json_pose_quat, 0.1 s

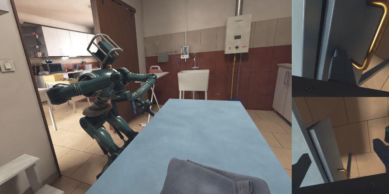R 403 -329 879, 17 1 -99, -99 -1 -17, 110. L 472 -47 753, 74 2 -67, -67 0 -74, 0. Base. Camera 848 -990 1172, -41 88 -25, 91 40 -8
{"right": {"position": [0.403, -0.329, 0.879], "rotation": [0.062, -0.707, 0.702, -0.057], "gripper": 0.110}, "left": {"position": [0.472, -0.047, 0.753], "rotation": [0.294, -0.647, 0.645, -0.282], "gripper": 0.000}, "base": [0.000, 0.000, 0.000]}

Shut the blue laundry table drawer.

{"right": {"position": [0.404, -0.330, 0.879]}, "left": {"position": [0.479, -0.049, 0.753], "rotation": [0.293, -0.645, 0.645, -0.286]}}
